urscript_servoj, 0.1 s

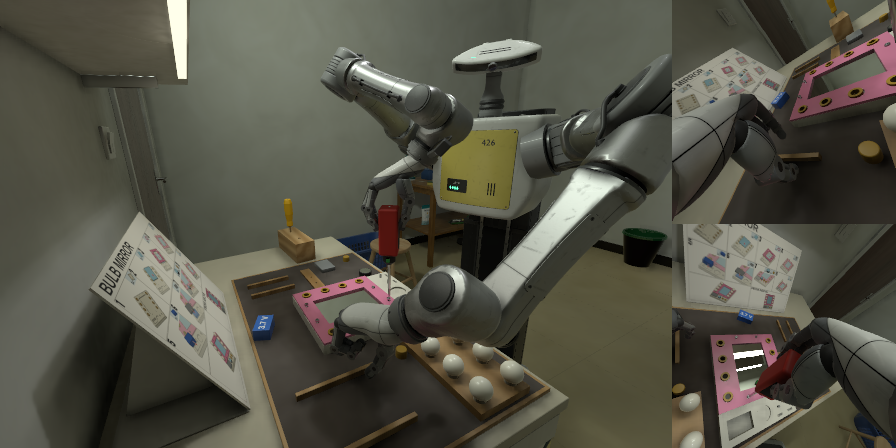R joints 118 26 -97 93 -84 98 -38, 522 25 229, 0 1 -100, 53 -85 -1, 36, tips 14 25 134, 25 76 135, 7 77 135, -12 76 131. L joints 95 46 -134 83 41 31 50, 714 120 49, 7 -25 -97, -27 93 -26, 27, tips 14 -21 134, 16 -81 135, 7 -47 80, -11 -43 71. Torso joints 685. Base. Camera 1000 444 426, -59 -75 -29, -77 63 -5
servoj([2.0647, 0.4523, -1.6961, 1.6243, -1.4574, 1.7019, -0.6643]) # right
rq_move(167) # right
set_thumb([0.014, 0.025, 0.134]) # right
set_index([0.025, 0.076, 0.135]) # right
set_middle([0.007, 0.077, 0.135]) # right
set_ring([-0.012, 0.076, 0.131]) # right
servoj([1.6548, 0.8111, -2.3407, 1.4458, 0.7205, 0.5419, 0.8747]) # left
rq_move(188) # left
set_thumb([0.014, -0.021, 0.134]) # left
set_index([0.016, -0.081, 0.135]) # left
set_middle([0.007, -0.047, 0.080]) # left
set_ring([-0.011, -0.043, 0.071]) # left
set_torso([0.685])
set_base([0.000, 0.000, 0.0000])

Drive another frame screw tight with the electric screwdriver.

servoj([2.0550, 0.4441, -1.7013, 1.6248, -1.4656, 1.6949, -0.6551]) # right
rq_move(205) # right
set_thumb([0.018, 0.067, 0.117]) # right
set_index([0.022, 0.051, 0.127]) # right
set_middle([0.006, 0.064, 0.131]) # right
set_ring([-0.011, 0.070, 0.130]) # right
set_thumb([0.013, -0.021, 0.134]) # left
set_index([0.016, -0.082, 0.135]) # left
set_middle([0.006, -0.047, 0.080]) # left
set_ring([-0.011, -0.043, 0.072]) # left
set_base([0.000, 0.000, -0.0002])
